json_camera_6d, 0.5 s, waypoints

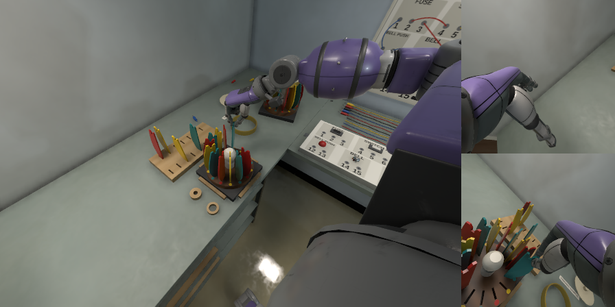R 12 -101 584, -10 61 78, -94 -32 12, 0, tips 15 40 124, 17 53 125, 6 46 63, -10 44 56. L -462 62 140, 0 65 76, 65 58 -49, 96, tips 15 12 123, 21 -106 124, 4 -106 125, -13 -107 122. Base. Head -41 49. Camera 559, 0 -65 -76
{"right": {"position": [0.012, -0.101, 0.584], "rotation": [-0.323, 0.725, -0.608, -0.941, -0.316, 0.123], "gripper": 0.000, "thumb": [0.015, 0.040, 0.124], "index": [0.017, 0.053, 0.125], "middle": [0.006, 0.046, 0.063], "ring": [-0.010, 0.044, 0.056]}, "left": {"position": [-0.462, 0.062, 0.140], "rotation": [0.759, -0.495, 0.423, 0.651, 0.577, -0.493], "gripper": 0.096, "thumb": [0.015, 0.012, 0.123], "index": [0.021, -0.106, 0.124], "middle": [0.004, -0.106, 0.125], "ring": [-0.013, -0.107, 0.122]}, "base": [0.000, 0.000, 0.000], "head": [-0.711, 0.863]}

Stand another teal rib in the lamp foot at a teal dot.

{"right": {"position": [0.010, -0.091, 0.599], "rotation": [-0.325, 0.721, -0.612, -0.941, -0.312, 0.131], "gripper": 0.000, "thumb": [0.020, 0.062, 0.114], "index": [0.021, 0.030, 0.114], "middle": [0.006, 0.046, 0.063], "ring": [-0.010, 0.044, 0.056]}, "left": {"position": [-0.462, 0.061, 0.141], "rotation": [0.759, -0.495, 0.423, 0.651, 0.577, -0.493], "gripper": 0.096, "thumb": [0.015, 0.012, 0.123], "index": [0.021, -0.106, 0.124], "middle": [0.004, -0.106, 0.125], "ring": [-0.013, -0.107, 0.122]}, "base": [0.000, 0.000, 0.000], "head": [-0.710, 0.863]}
